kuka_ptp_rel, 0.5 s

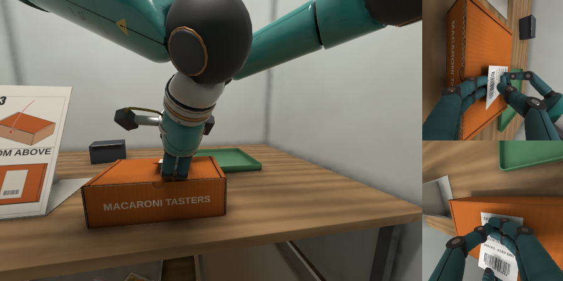R joints 116 27 -93 53 -49 62 -60, 591 101 95, -9 49 -87, 15 -86 -50, 0, tips 0 -7 145, 12 1 145, -12 2 145. L joints 122 38 -100 120 -125 100 126, 510 82 114, 69 33 -64, 65 11 75, 16, tips 0 16 146, 12 -15 147, -12 -19 147. Torso joints 418. Base. Head 1 10. Camera 194 1 206, 98 1 -18, 1 -100 0

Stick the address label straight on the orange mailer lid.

R: PTP_REL {A1 -1.01, A2 -0.84, A3 -0.05, A4 -1.16, A5 0.12, A6 0.05, A7 -0.66}
L: PTP_REL {A1 3.63, A2 2.55, A3 -2.85, A4 7.54, A5 2.91, A6 -0.26, A7 5.17}
L: GRIP(16.6)
L: SET_thumb({thumb_x 0.0, thumb_y 3.4, thumb_z -0.2})
L: SET_index({index_x 0.0, index_y -2.5, index_z 0.5})
L: SET_middle({middle_x 0.0, middle_y 1.9, middle_z -0.2})
SET_torso({t1 4.0})
